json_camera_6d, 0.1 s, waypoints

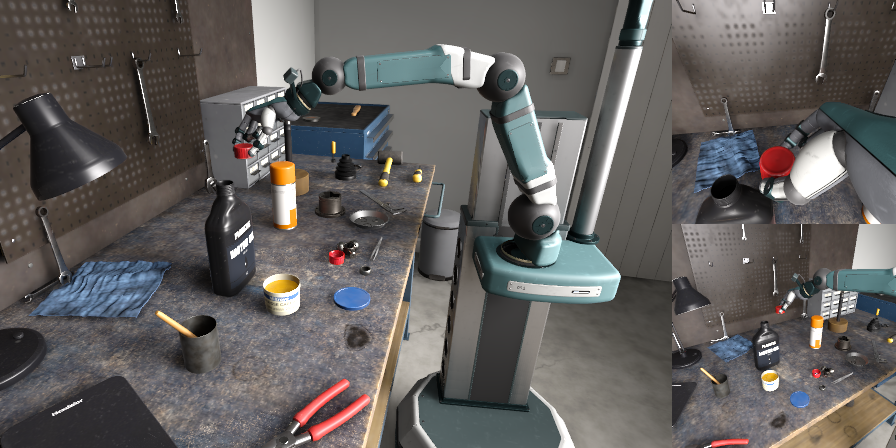R -196 -163 951, -44 89 -14, -75 -28 60, 23, tips 15 21 125, 15 73 125, 6 45 63. Camera 1400, 0 -91 -42
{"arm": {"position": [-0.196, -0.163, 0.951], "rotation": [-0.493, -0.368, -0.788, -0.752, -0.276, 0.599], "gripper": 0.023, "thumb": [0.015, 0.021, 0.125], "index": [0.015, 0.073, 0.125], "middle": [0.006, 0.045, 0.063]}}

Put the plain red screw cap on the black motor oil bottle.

{"arm": {"position": [-0.195, -0.168, 0.932], "rotation": [-0.480, -0.368, -0.797, -0.764, -0.272, 0.586], "gripper": 0.009, "thumb": [0.016, 0.032, 0.123], "index": [0.016, 0.062, 0.123], "middle": [0.006, 0.045, 0.063]}}
